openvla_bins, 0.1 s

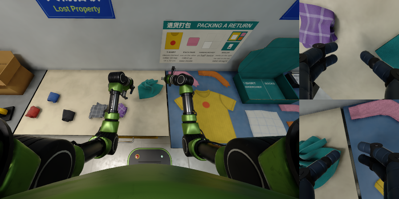R 148 -153 901, 8 -17 98, 99 12 -6, 28, tips 0 -24 145, 12 22 146, -12 22 146. L -159 -36 886, -10 56 82, 64 -60 48, 36, tips 0 27 145, 12 -26 146, -12 -26 146. Base. Head 0 62. Camera 1689, 0 -47 -88

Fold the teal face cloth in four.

128 133 136 128 128 128 57 128 128 128 128 128 128 128 128 128 128 133 137 128 128 128 75 128 128 128 128 128 128 128 128 128 128 128 128 128 128
